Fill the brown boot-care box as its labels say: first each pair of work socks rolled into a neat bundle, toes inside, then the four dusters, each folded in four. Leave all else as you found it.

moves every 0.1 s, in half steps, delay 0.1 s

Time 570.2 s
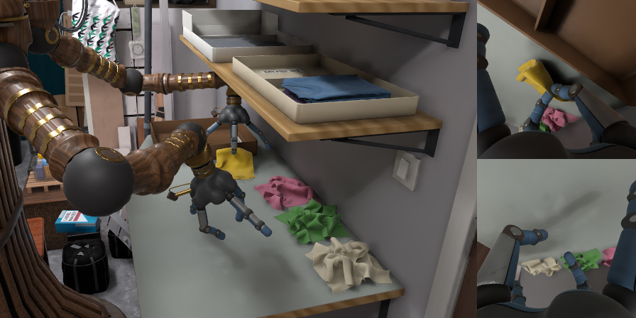C524 R499664512537593508562470572055t500463679i646500657m500537679r355500659e445579408 L502669658502595469494531595000t500498675i640500660m500479675r360500661e396612688

L498480542496486499500
L497482546496486499500
L495484550494488499500
L494484552494490497500e492488513
L492488555494490497500e492486515
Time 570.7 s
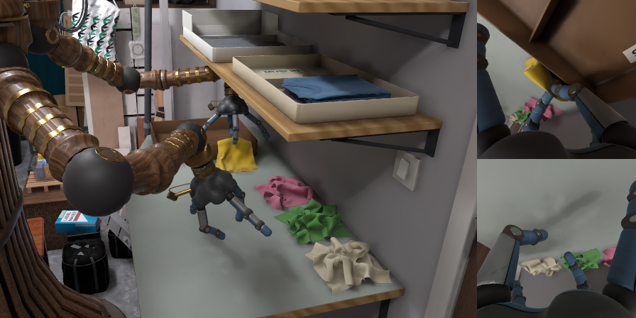C524 R499664512537593508562470572055t500463679i646500657m500537679r355500659e445579408 L501664670507593464482536591000t500498675i640500660m500479675r360500661e393611691

L489492561496490499500
L487496561498494500500
L485498560
L481500562500498500500
L481500562
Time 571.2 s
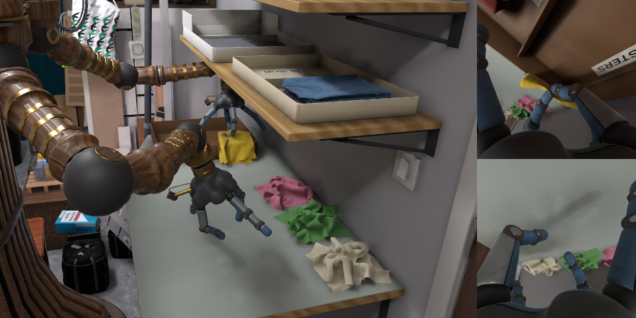C524 R499664512537593508562470572055t500463679i646500657m500537679r355500659e445579408 L499663687510592462477539589000t500498675i640500660m500479675r360500661e389608695

L481500562502498500500
L481500562e500480512
L481500560e502478512
L483500558e505480509
L484502554502500500500e507482505
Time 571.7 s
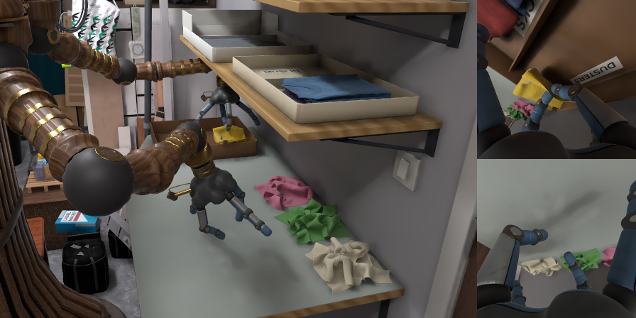C524 R499664512537593508562470572055t500463679i646500657m500537679r355500659e445579408 L494664705510592462476539589000t500498675i640500660m500479675r360500661e387604698

L484500552504500501500e507480505
L483500548508500501500
L483502544512498502500
L486504540514498504500
L486504538514500504500
